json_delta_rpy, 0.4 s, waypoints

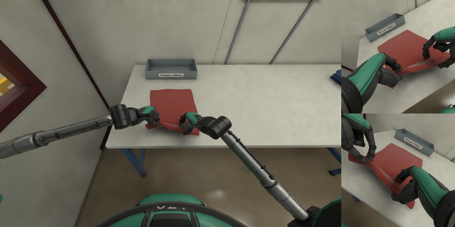R 436 -64 840, 4 31 -95, 98 16 9, 38, tips 15 20 125, 23 74 125, 6 73 125, -10 41 66, -22 39 59. L 445 68 870, 0 -30 -95, -99 13 -4, 2, tips 16 -39 123, 23 -56 125, 6 -57 124, -10 -43 56, -22 -42 51. Base. Head 0 46. Camera 114 0 1340, 64 0 -77, 0 -100 0

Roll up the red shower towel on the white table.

{"right": {"position": {"x": 0.1, "y": 2.0, "z": 0.7}, "grip": 0.45, "thumb": {"thumb_x": 0.0, "thumb_y": -3.0, "thumb_z": 0.0}, "index": {"index_x": 0.0, "index_y": 2.0, "index_z": 0.0}, "middle": {"middle_x": 0.0, "middle_y": 3.0, "middle_z": 0.0}, "ring": {"ring_x": 0.0, "ring_y": 0.1, "ring_z": 0.1}, "little": {"little_x": 0.7, "little_y": 0.8, "little_z": -1.0}}, "left": {"position": {"x": 0.3, "y": -0.2, "z": 2.3}, "grip": 0.00, "thumb": {"thumb_x": 1.4, "thumb_y": -18.7, "thumb_z": -7.7}, "index": {"index_x": -1.6, "index_y": 9.2, "index_z": -3.5}, "middle": {"middle_x": -0.6, "middle_y": 8.5, "middle_z": -4.1}, "ring": {"ring_x": -0.3, "ring_y": 0.5, "ring_z": 0.6}, "little": {"little_x": 0.4, "little_y": 0.0, "little_z": -0.1}}, "base": {"forward": 0.4, "left": 0.0, "turn_left": 0.0}}
